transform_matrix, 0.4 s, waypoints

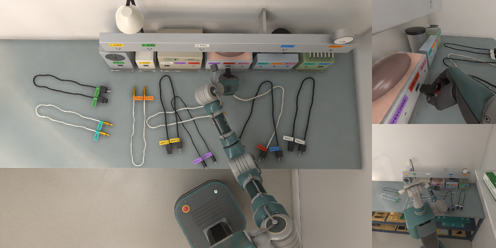R 626 -382 891, 51 -30 -80, -54 -84 -4, 11, tips 17 28 124, 15 64 126, 7 46 62, -10 44 55, -22 42 50. Base. Camera 386 -26 2125, 12 -7 -99, -49 -87 0
matrix: 0.663 -0.545 0.513 0.626 -0.457 -0.838 -0.299 -0.382 0.593 -0.036 -0.805 0.891; gripper: 0.011; thumb: 0.017 0.028 0.124; index: 0.015 0.064 0.126; middle: 0.007 0.046 0.062; ring: -0.010 0.044 0.055; little: -0.022 0.042 0.050
base: 0.000 0.000 0.000

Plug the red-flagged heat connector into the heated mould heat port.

matrix: 0.675 -0.550 0.492 0.635 -0.438 -0.835 -0.332 -0.387 0.594 0.009 -0.804 0.888; gripper: 0.000; thumb: 0.018 0.044 0.119; index: 0.017 0.047 0.120
